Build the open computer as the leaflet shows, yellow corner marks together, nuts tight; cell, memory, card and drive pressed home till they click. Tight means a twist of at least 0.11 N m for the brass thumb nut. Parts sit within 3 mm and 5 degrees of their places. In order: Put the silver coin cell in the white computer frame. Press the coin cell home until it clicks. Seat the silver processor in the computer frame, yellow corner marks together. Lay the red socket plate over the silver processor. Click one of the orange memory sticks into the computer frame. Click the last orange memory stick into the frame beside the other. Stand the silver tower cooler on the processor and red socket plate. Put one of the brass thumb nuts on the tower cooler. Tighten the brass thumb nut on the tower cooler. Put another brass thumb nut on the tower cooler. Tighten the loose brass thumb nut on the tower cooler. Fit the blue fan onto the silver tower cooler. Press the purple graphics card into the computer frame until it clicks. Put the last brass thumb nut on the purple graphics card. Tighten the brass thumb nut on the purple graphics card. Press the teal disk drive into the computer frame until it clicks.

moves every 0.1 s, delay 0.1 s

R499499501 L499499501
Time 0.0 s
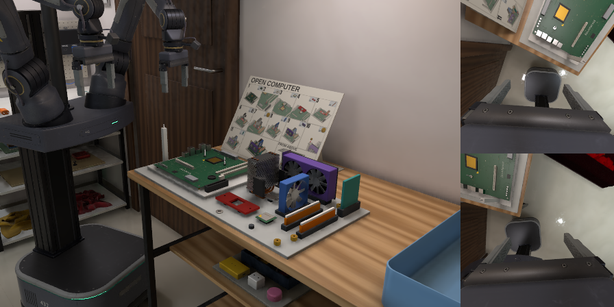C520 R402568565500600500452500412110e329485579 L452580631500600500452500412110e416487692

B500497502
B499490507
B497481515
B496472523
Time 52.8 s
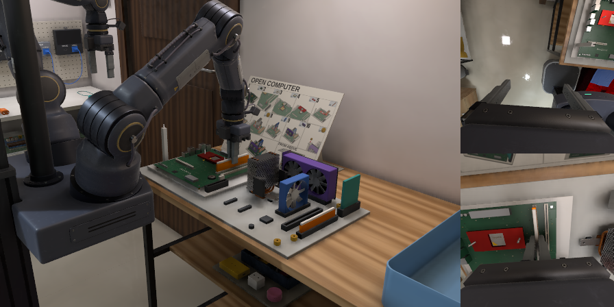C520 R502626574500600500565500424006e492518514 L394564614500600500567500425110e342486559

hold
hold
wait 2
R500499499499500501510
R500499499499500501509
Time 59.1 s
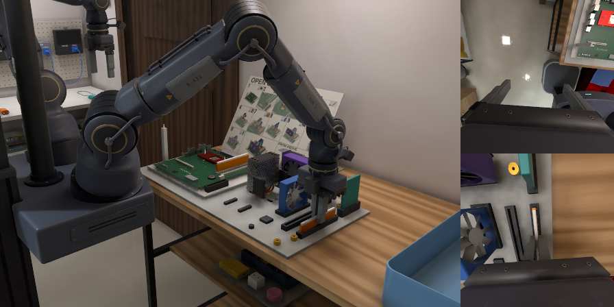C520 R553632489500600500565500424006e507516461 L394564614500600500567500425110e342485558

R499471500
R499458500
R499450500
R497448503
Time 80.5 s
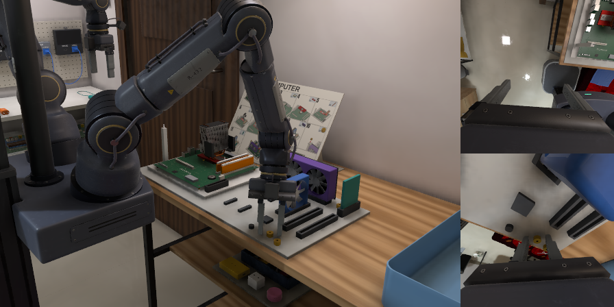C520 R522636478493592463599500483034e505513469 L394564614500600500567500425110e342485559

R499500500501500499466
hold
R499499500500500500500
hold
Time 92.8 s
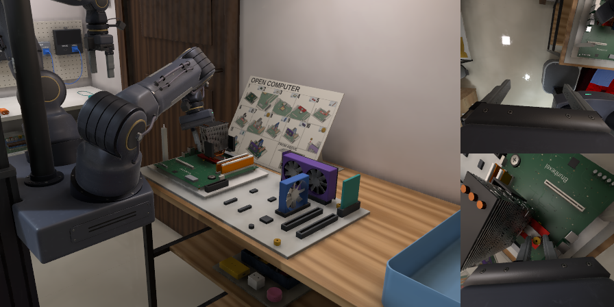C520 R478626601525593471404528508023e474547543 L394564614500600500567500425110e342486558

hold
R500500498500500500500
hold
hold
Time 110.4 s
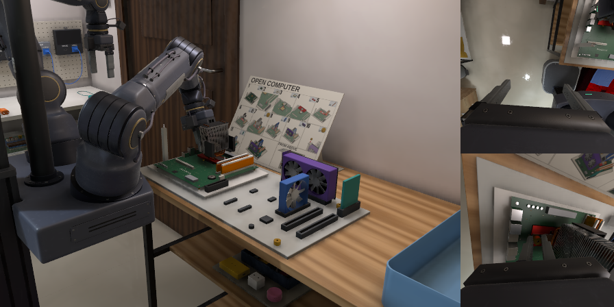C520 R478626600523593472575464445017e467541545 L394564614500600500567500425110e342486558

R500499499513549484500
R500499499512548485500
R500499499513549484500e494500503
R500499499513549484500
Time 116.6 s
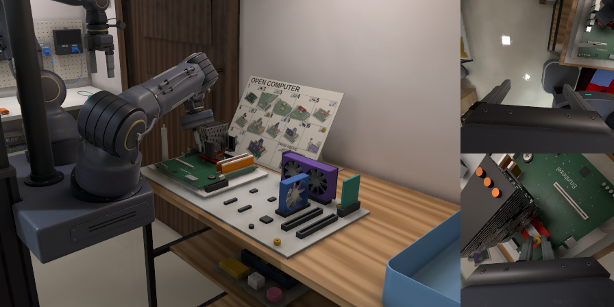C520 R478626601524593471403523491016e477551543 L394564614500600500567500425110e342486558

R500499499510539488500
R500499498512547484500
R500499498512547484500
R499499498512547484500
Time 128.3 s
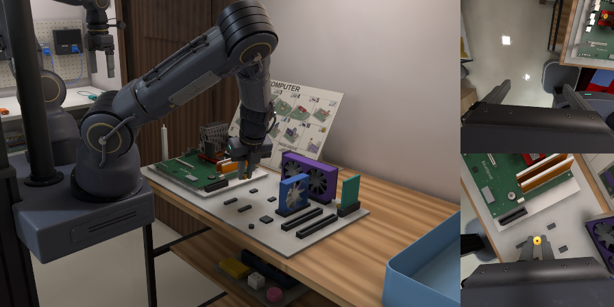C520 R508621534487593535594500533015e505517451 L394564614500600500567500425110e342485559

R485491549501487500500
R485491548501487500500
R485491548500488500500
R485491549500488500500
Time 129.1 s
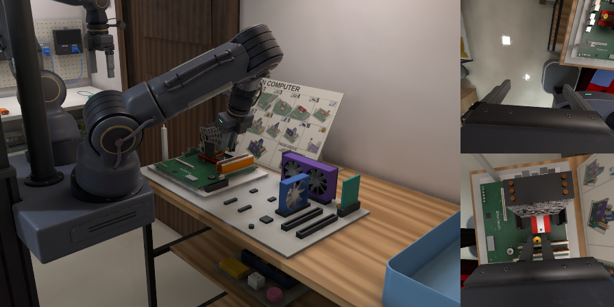C520 R496616577476593528577500564015e512529487 L394564614500600500567500425110e342486558

R497518509
R500512501
hold
hold
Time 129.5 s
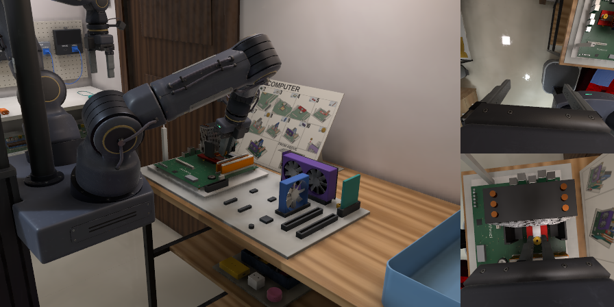C520 R495621582475593528576501565015e512534494 L394564614500600500567500425110e342486558

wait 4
R500499498
Re502503498
hold
hold
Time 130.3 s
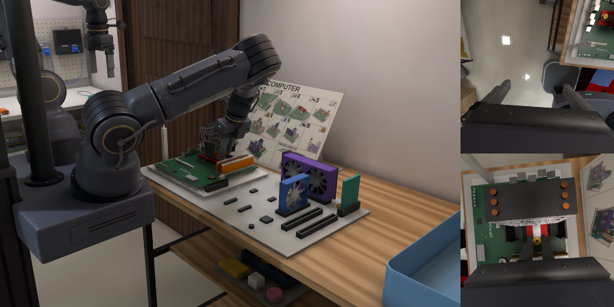C520 R495621582476593528576500565015e513535494 L394564614500600500567500425110e342486558

hold
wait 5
R499504499
R499508499
R499509499
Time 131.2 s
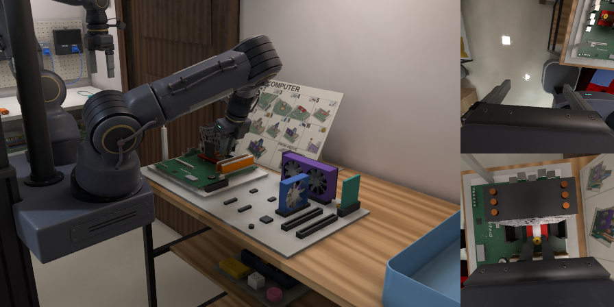C520 R495622581476593528576500565015e513535494 L394564614500600500567500425110e342485558

R500508499
R500505499
hold
hold
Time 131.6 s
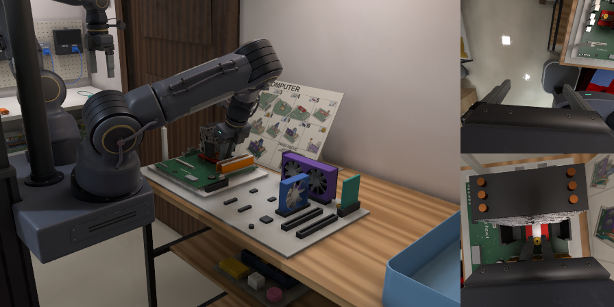C520 R495625582475593528576501565015e513537494 L394564614500600500567500425110e342485558

R500501499
R500501499500503500500
R500501499495520505500
R500501499490538511500
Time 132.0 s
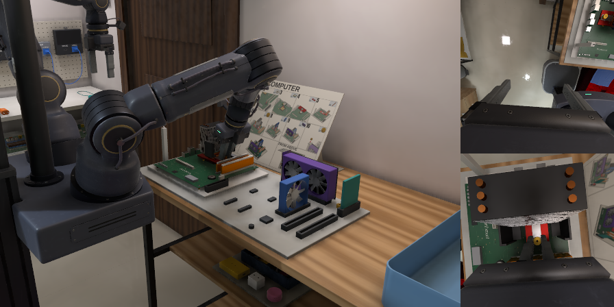C520 R495625582476593529579502561015e513537494 L394564614500600500567500425110e342485558

R500501498487546515500
R499501498487547516500
R499501498487548517500e493492508
R499500498487548516500
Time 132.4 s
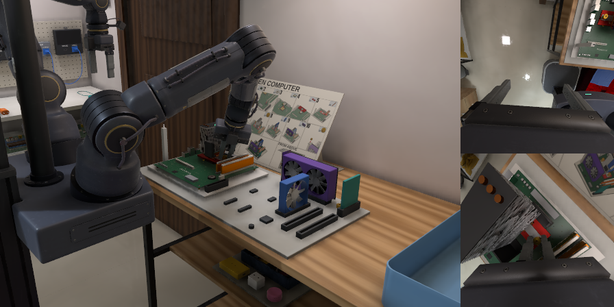C520 R495626582477593529597525496016e510530497 L394564614500600500567500425110e342485558

R499500498487547516500
R499500499487546516500
R499500499488547516500
R499500499488548515500e492492508
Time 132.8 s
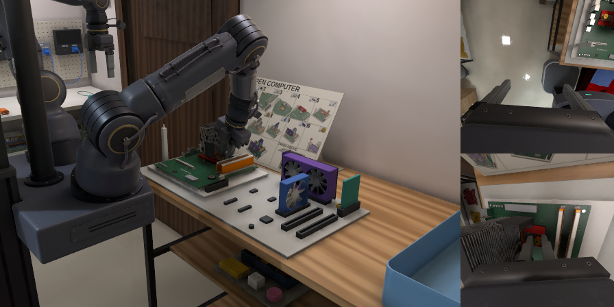C520 R495626582476593528561537430017e505525501 L394564614500600500567500425110e342486558

R499500499488546515500
R499500499488547515500
R499499499488547514500
R499499499488546514500
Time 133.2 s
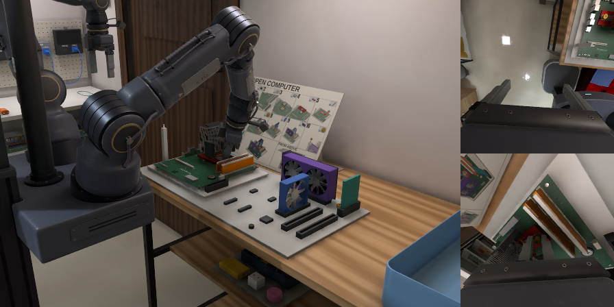C520 R495626581476593529491527404016e501521505 L394564614500600500567500425110e342485558

R499499499487546515500
R499499499488543514500
R499500500494526507500
R499500500498510502500
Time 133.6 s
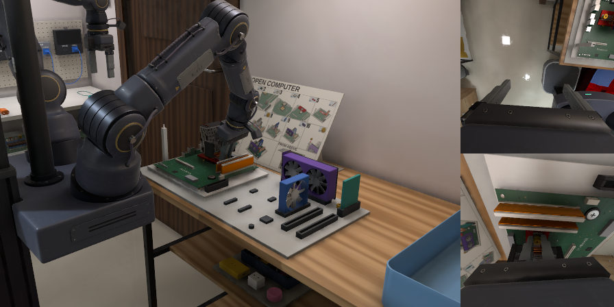C520 R495626581475593528431503428015e495517510 L394564614500600500567500425110e342485558

hold
hold
R499500499501499500510
R499500499501499500508
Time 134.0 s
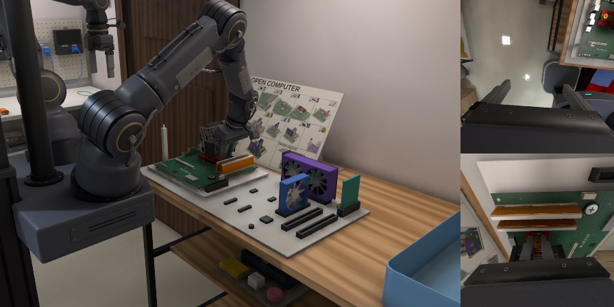C520 R495626581476593528428502431015e494517510 L394564614500600500567500425110e342485558

hold
hold
hold
R500499500500500500500
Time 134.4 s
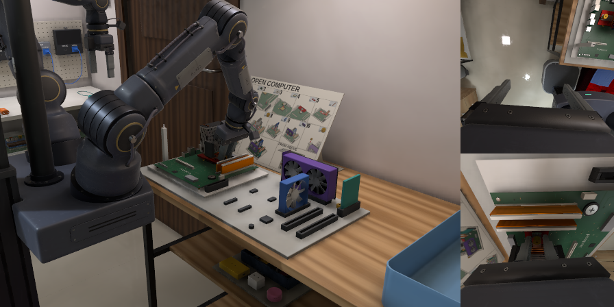C520 R495626581475593529429503430023e494517510 L394564614500600500567500425110e342485558

hold
hold
R500500499501496499500
R500500499506479493500
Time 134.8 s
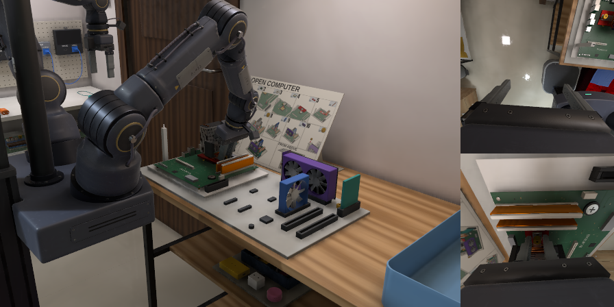C520 R495626582475593528429503430023e494517510 L394564614500600500567500425110e342485558

R500500499511460488500e513508490
R500499499513452485500
R501500499513451484500
R499500499513450485500
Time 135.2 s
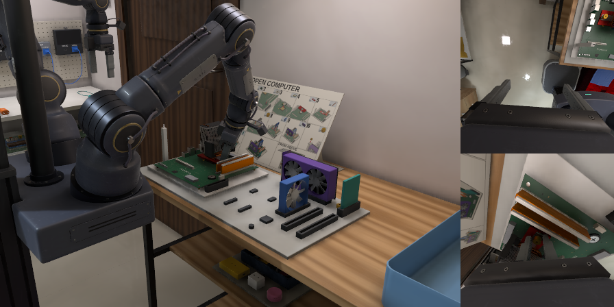C520 R495626582476593528482525405023e499519507 L394564614500600500567500425110e342485558

R500500499513450485500e515514488
R501500499513451485500
R500500499514449484500
R499499500514449484500
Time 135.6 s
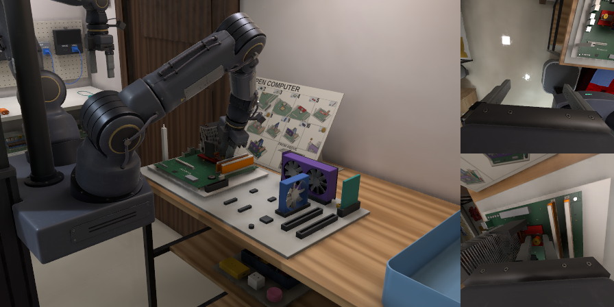C520 R495626581476593528557537427023e504524502 L394564614500600500567500425110e342486558

R499499500513450485500
R500500499513450485500
R500500499514451485500e512517490
R499499499514451485500
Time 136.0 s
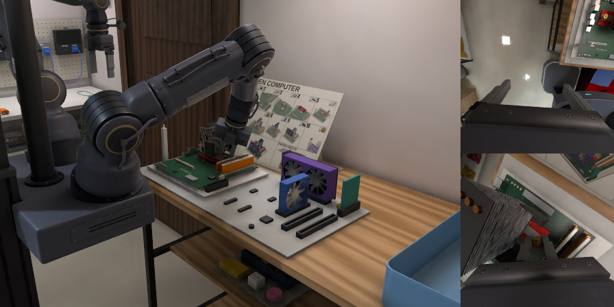C520 R495626581476593528596526496023e509530498 L394564614500600500567500425110e342486558

R499499500513451485500
R500499500513450484500
R500500499513449484500
R499500499513450485500e509519492
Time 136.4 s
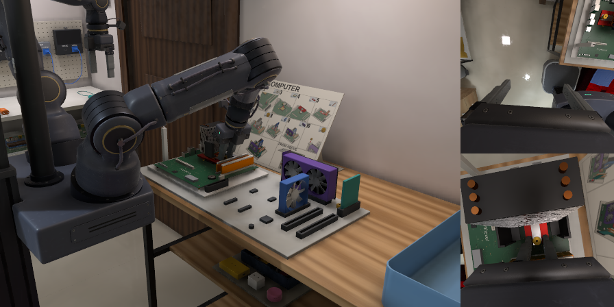C520 R495626581476593528574498567023e513536495 L394564614500600500567500425110e342486558

R500499499513451485500
R500499499514450485500
R499499500513451485500
R499500499513451485500
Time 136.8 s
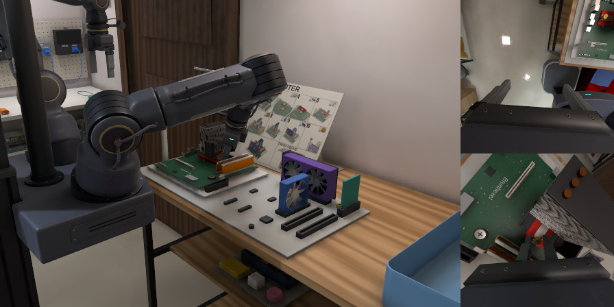C520 R495626581476593528496470595023e517545491 L394564614500600500567500425110e342486558

R499500500514450485500e505517495
R500500499514450485500
R500499499513450484500
R500499499513450484500e503515496
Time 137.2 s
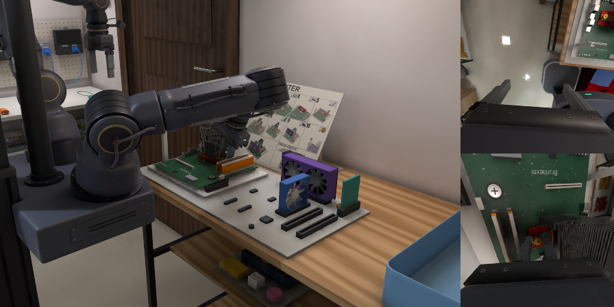C520 R495626581475593529433462564023e518550490 L394564614500600500567500425110e342485558

R499500500512454486500
R499500500508471491500
R499499500503489497477
hold
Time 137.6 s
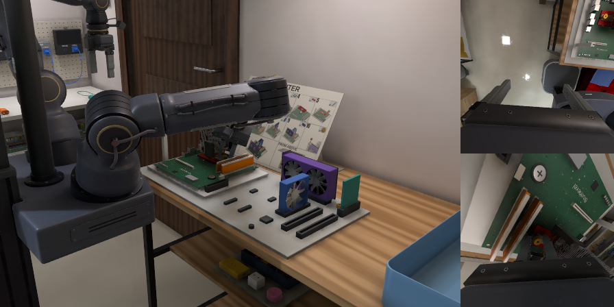C520 R495626581476593528405471514023e519555489 L394564614500600500567500425110e342486558

hold
hold
hold
hold
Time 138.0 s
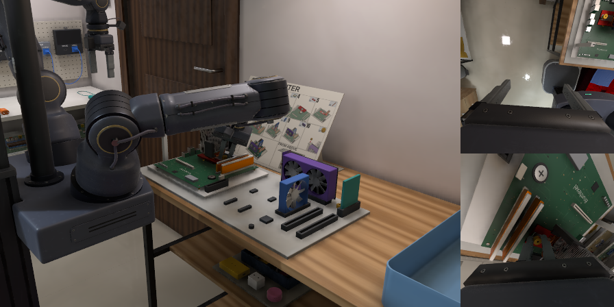C520 R495626582475593528405471513017e519555489 L394564614500600500567500425110e342486558

R499499499500504501500
R499499499495521507500
R499499499490540513500
R499499499487549515500e498490502
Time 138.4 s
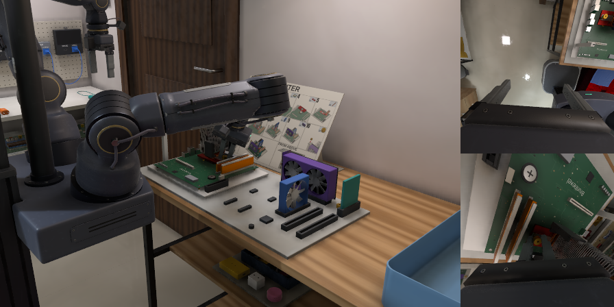C520 R495626582476593529412467535017e519554489 L394564614500600500567500425110e342486558

R499499499487551516500
R499499499487551517500
R499499499487550516500
R499499499486550516500
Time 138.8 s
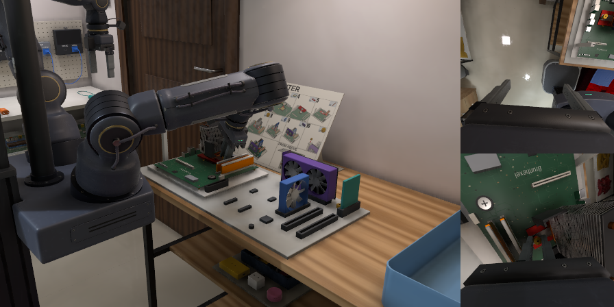C520 R495626581476593529471465589017e518548490 L394564614500600500567500425110e342486558

R499499499487550516500e496489505
R499499499487550515500
R499499499487551516500
R499499499487550516500
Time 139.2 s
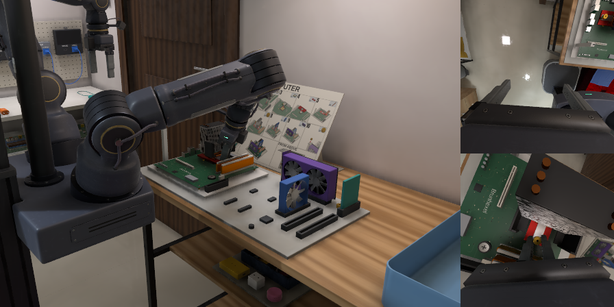C520 R495626581476593529557490581015e515540493 L394564614500600500567500425110e342486558

R499500499487549515500
R499500499486550515500
R499499499486550516500e493489508
R499499499486550517500
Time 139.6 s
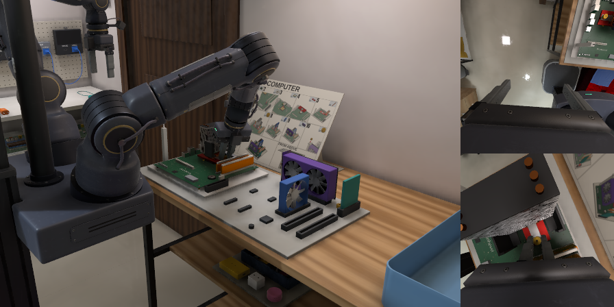C520 R495626581478593529595514530015e512534496 L394564614500600500567500425110e342486558

R499499499486550518500
R499499499487550518500
R499499499487550517500
R499499499487551516500
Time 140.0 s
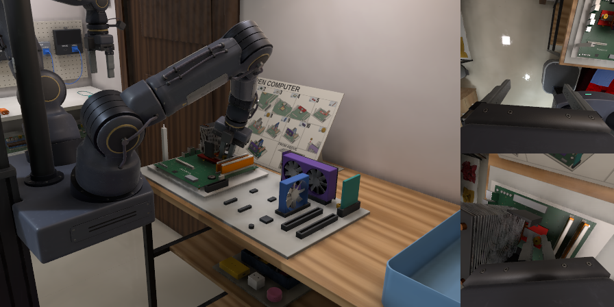C520 R495626581476593528582535454017e508528499 L394564614500600500567500425110e342485558

R499499499487551516500
R499499499487551516500
R499499499487550516500e491492508
R499499499487549516500
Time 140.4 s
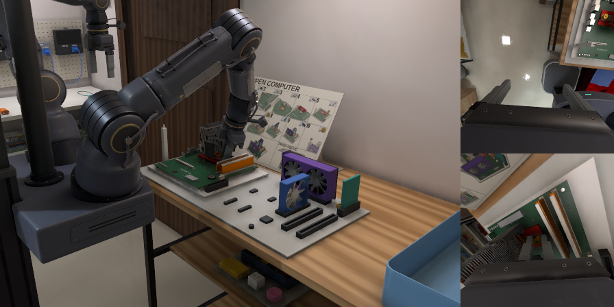C520 R495626581476593528516532407016e502522504 L394564614500600500567500425110e342485558

R499499499487549515500
R499499499487551515500
R499499499488547514500
R500500499493528509500
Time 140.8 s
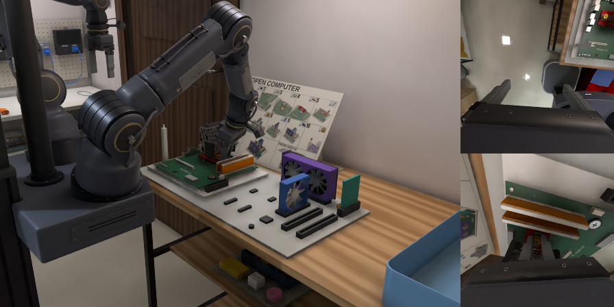C520 R495626581475593528441509420015e497518508 L394564614500600500567500425110e342485558

hold
R500500499500501500500
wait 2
R500500499500500500510
R500500499500500500508
hold
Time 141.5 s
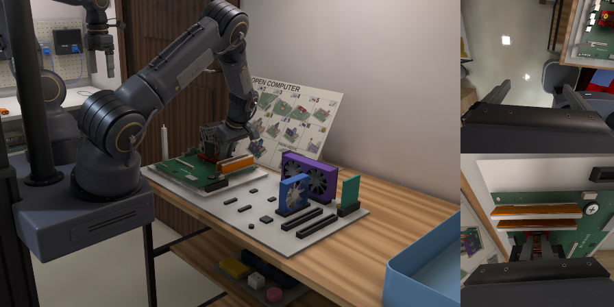C520 R495626581475593529428502430015e495517510 L394564614500600500567500425110e342485558

hold
hold
hold
R499499499501496499500
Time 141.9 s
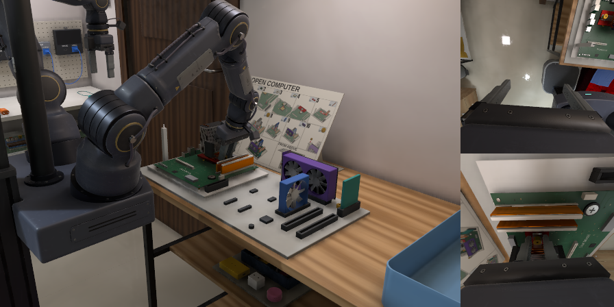C520 R495626581475593528428502430023e495517510 L394564614500600500567500425110e342485558

R499500499506479493500
R500500499511460487500
R500500499512452485500
R501500499513450485500e516513488
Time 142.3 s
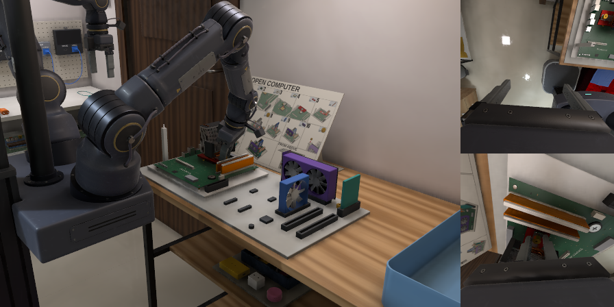C520 R495626581476593528463518409023e497518508 L394564614500600500567500425110e342485558

R500500499514449485500
R501500499514450484500
R500500500513450484500
R499500500513450485500
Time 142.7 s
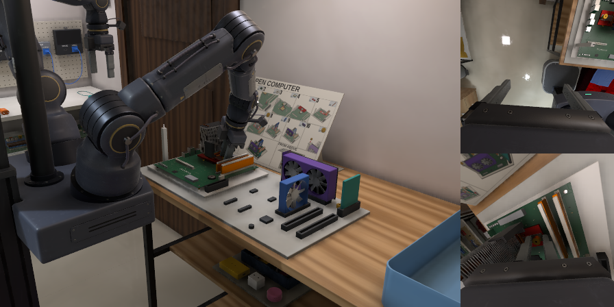C520 R495626581476593528540536416023e503523503 L394564614500600500567500425110e342485558

R500500500513450485500
R500500500514450485500e513516489
R499500499514449485500
R499500499514450485500
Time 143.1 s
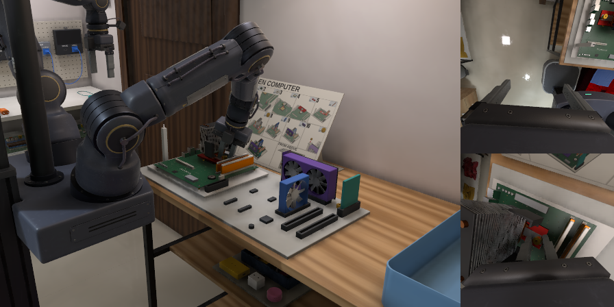C520 R495626581475593528595529487023e510531498 L394564614500600500567500425110e342485558

R499500500513451485500
R499500500513451485500
R500500500514450485500e510519491
R500500500514451485500
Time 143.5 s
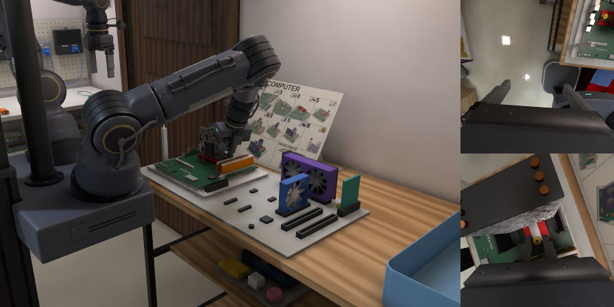C520 R495626581476593528586507551023e512535496 L394564614500600500567500425110e342485558

R500499499514450484500
R500499499514450484500
R501499501514450485500
R500499502514450485500e506518495
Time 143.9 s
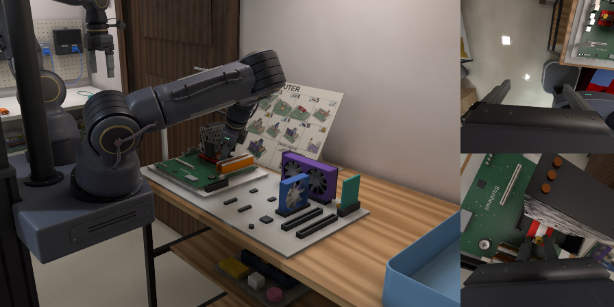C520 R495626581476593528515475596023e516544492 L394564614500600500567500425110e342486558

R499500500513450484500
R499500499514450484500
R500500499514451485500e504516495
R500500499514450485500
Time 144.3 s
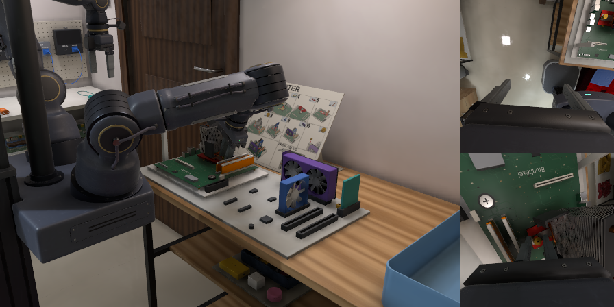C520 R495626581476593529449463577023e518549490 L394564614500600500567500425110e342485558

R500500500514449484500
R499500500512454485500
R499500500508470491500e501509500
R499500500503490497477
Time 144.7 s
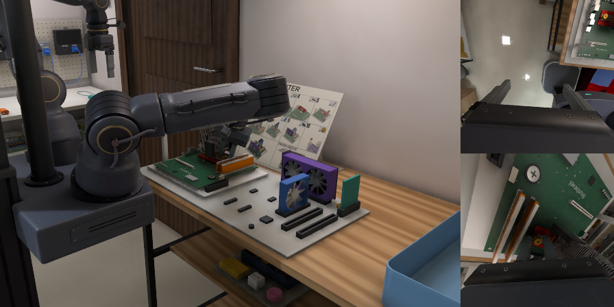C520 R495626581476593528406470517023e519554489 L394564614500600500567500425110e342486558

hold
hold
hold
hold
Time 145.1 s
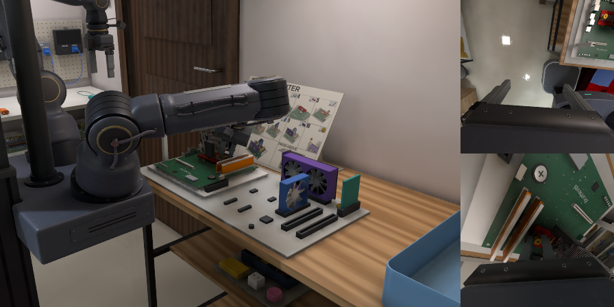C520 R495626581476593529405471514017e519555489 L394564614500600500567500425110e342486558

hold
R499500499497511504500
R499500499492531510500e499495502
R499500499489545514500
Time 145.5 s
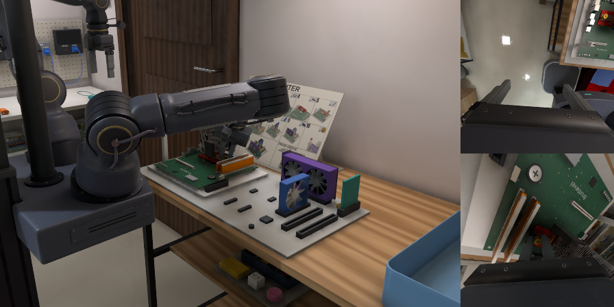C520 R495626581476593528409468528017e519554489 L394564614500600500567500425110e342486558

R499500499488549516500
R499500499487551517500e498490502
R499500499487550516500
R499500499486551516500
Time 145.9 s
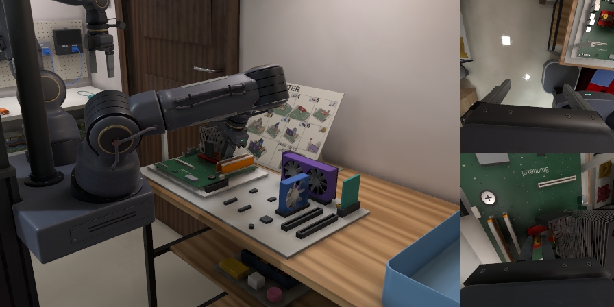C520 R495626581476593529462464585017e518549490 L394564614500600500567500425110e342486558

R499500499487550516500e496488505
R499500499487549515500
R499500499487550516500
R499500499487550516500
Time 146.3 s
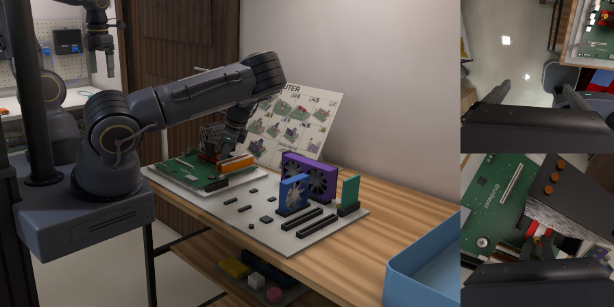C520 R495626581476593529539482590016e516543492 L394564614500600500567500425110e342485558

R499500499487549515500e494488507
R499500499486550515500
R499499499486551516500
R499500499486550517500
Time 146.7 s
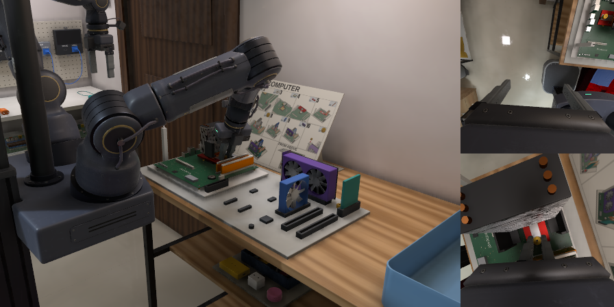C520 R495626581477593529592510538015e513536495 L394564614500600500567500425110e342485558

R499500499486550517500
R499500499486551518500
R499500499487551517500e493492507
R499500499488549516500
